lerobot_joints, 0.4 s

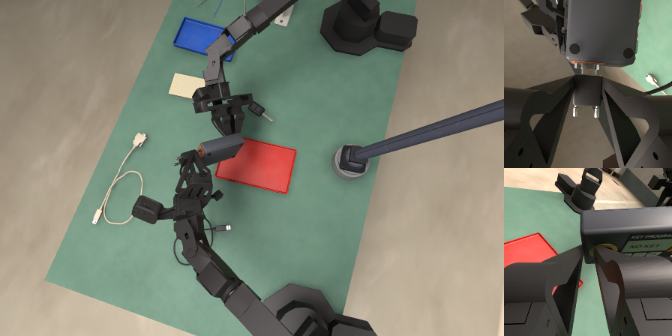R joints 46 33 73 71 64 47, 328 62 182, -39 83 -40, 64 55 53, 11. L joints 28 -8 121 95 37 -44, 394 149 259, 37 -89 -27, 31 39 -86, 30. Camera 223 293 903, 6 -23 -97, -97 -23 0
{"right_j1.pos": 46.3, "right_j2.pos": 33.0, "right_j3.pos": 73.1, "right_j4.pos": 71.2, "right_j5.pos": 64.5, "right_j6.pos": 47.4, "right_grip.pos": 16, "left_j1.pos": 28.5, "left_j2.pos": -7.7, "left_j3.pos": 121.1, "left_j4.pos": 94.6, "left_j5.pos": 37.3, "left_j6.pos": -44.3, "left_grip.pos": 46}

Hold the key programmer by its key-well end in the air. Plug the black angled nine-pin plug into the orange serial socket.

{"right_j1.pos": 46.2, "right_j2.pos": 33.0, "right_j3.pos": 72.9, "right_j4.pos": 71.0, "right_j5.pos": 64.6, "right_j6.pos": 47.4, "right_grip.pos": 1, "left_j1.pos": 28.9, "left_j2.pos": -7.7, "left_j3.pos": 121.5, "left_j4.pos": 95.8, "left_j5.pos": 37.0, "left_j6.pos": -44.9, "left_grip.pos": 30}
